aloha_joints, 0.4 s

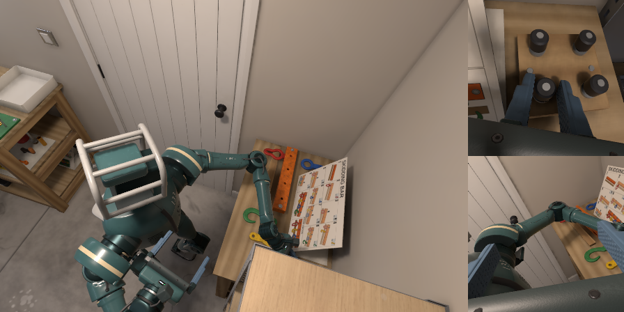R joints 74 30 -7 121 -64 81 18, 287 -81 1345, -1 98 -20, 98 -3 -18, 110. L joints 73 42 -86 99 -146 60 67, 612 175 914, 72 -5 -69, -6 -100 0, 26. Torso joints 386. Base. Camera 440 -205 2063, -22 52 -83, 87 48 7
[1.270, 0.741, -1.501, 1.726, -2.545, 1.044, 1.166, 0.24, 1.285, 0.529, -0.126, 2.118, -1.116, 1.409, 0.320, 1.00, 0.386, 0.000, 0.000, 0.000]

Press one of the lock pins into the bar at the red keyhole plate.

[1.288, 0.746, -1.491, 1.739, -2.522, 1.063, 1.154, 0.00, 1.285, 0.530, -0.126, 2.119, -1.116, 1.409, 0.321, 1.00, 0.386, 0.000, 0.000, 0.000]
